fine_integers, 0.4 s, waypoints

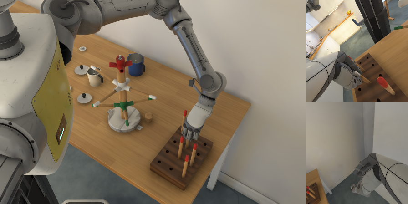R 465 -400 488, 5 64 -77, 100 -9 -1, 30, tips 15 28 134, 25 73 136, 7 74 135, -11 43 72. L 509 204 134, 2 -1 -100, 57 82 0, 1, tips 17 -40 133, 26 -62 136, 6 -53 132, -11 -43 68. Base. Camera 330 -475 1026, 3 69 -72, 100 -1 3
46540,-40021,48800,-19038,-17418,-6887,2990,1482,2769,13387,2549,7347,13552,734,7411,13533,-1058,4301,7160,50863,20391,13367,9297,29816,-55,81,1695,-4044,13342,2606,-6192,13614,583,-5299,13215,-1096,-4345,6755,0,0,0

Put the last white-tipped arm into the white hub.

46492,-40032,48807,-19036,-17417,-6899,2990,1483,2769,13387,2549,7347,13552,734,7411,13533,-1058,4301,7160,50626,20564,23835,8840,29923,-21,0,1753,-5133,12969,2398,-5227,13257,579,-5258,13196,-1096,-4463,6239,-3,-1,-2
